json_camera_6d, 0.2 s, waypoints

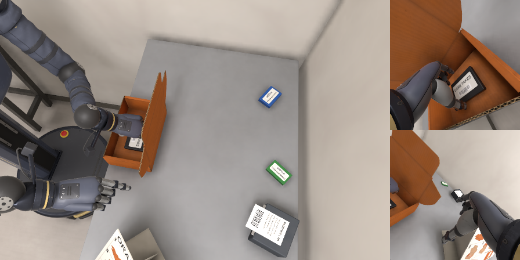R -228 161 691, 28 36 89, 95 -23 -21, 72, tips 15 -13 123, 15 106 124, 6 44 74, -10 40 66, -21 39 60. L -207 11 966, 4 9 100, -98 -18 5, 60, tips 15 5 124, 15 -98 126, 6 -43 74, -10 -40 65, -21 -39 58. Base. Camera 1732, 2 -41 -91
{"right": {"position": [-0.228, 0.161, 0.691], "rotation": [-0.131, -0.904, 0.406, 0.950, -0.231, -0.208], "gripper": 0.072, "thumb": [0.015, -0.013, 0.123], "index": [0.015, 0.106, 0.124], "middle": [0.006, 0.044, 0.074], "ring": [-0.010, 0.040, 0.066], "little": [-0.021, 0.039, 0.060]}, "left": {"position": [-0.207, 0.011, 0.966], "rotation": [-0.185, 0.980, -0.079, -0.982, -0.181, 0.055], "gripper": 0.060, "thumb": [0.015, 0.005, 0.124], "index": [0.015, -0.098, 0.126], "middle": [0.006, -0.043, 0.074], "ring": [-0.010, -0.040, 0.065], "little": [-0.021, -0.039, 0.058]}, "base": [0.000, 0.000, 0.000]}

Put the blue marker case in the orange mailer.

{"right": {"position": [-0.228, 0.161, 0.691], "rotation": [-0.131, -0.904, 0.407, 0.950, -0.231, -0.208], "gripper": 0.072, "thumb": [0.015, -0.012, 0.123], "index": [0.015, 0.106, 0.124], "middle": [0.006, 0.044, 0.074], "ring": [-0.010, 0.041, 0.067], "little": [-0.021, 0.039, 0.060]}, "left": {"position": [-0.207, 0.004, 0.949], "rotation": [-0.185, 0.980, -0.078, -0.982, -0.181, 0.053], "gripper": 0.060, "thumb": [0.015, 0.004, 0.124], "index": [0.015, -0.098, 0.126], "middle": [0.006, -0.043, 0.074], "ring": [-0.010, -0.040, 0.066], "little": [-0.021, -0.039, 0.059]}, "base": [0.000, 0.000, 0.000]}
